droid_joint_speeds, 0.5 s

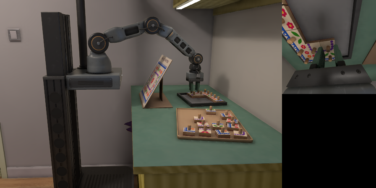R joints -8 66 64 0 49 90, 635 77 66, 0 0 -100, -99 -14 0, 28. Torso joints 587. Base. Camera 247 -1405 406, 4 97 -24, 100 -4 0

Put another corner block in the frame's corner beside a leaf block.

[0.34, -0.25, 0.44, -0.05, -0.21, -0.72, 0.70, 0.000, 0.000, 0.000, 0.000]
